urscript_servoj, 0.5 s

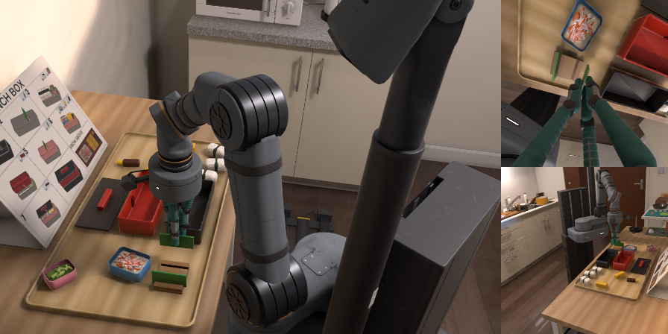R joints -81 94 10 119 -17 58 55, 372 88 908, 3 -2 -100, 99 13 3, 9. Torso joints 665. Base. Camera -215 601 1672, 50 -63 -59, -75 -66 7
servoj([-1.4172, 1.6351, 0.1665, 2.0745, -0.2883, 1.0159, 0.9643])
rq_move(238)
set_torso([0.665])
set_base([0.000, 0.000, 0.0000])

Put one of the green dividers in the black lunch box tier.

servoj([-1.1999, 1.6215, 0.2438, 1.9060, -0.3165, 0.9915, 0.6193])
rq_move(255)
set_base([0.000, 0.000, 0.0002])
